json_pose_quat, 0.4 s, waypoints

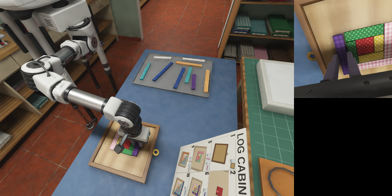R 748 -269 45, 0 0 -100, -96 -27 0, 20. Base. Camera 958 -429 638, -40 50 -77, 84 54 -9
{"arm": {"position": [0.748, -0.269, 0.045], "rotation": [0.001, 0.798, -0.602, -0.001], "gripper": 0.020}, "base": [0.000, 0.000, 0.000]}

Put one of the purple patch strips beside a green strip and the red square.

{"arm": {"position": [0.747, -0.270, 0.039], "gripper": 0.035}}
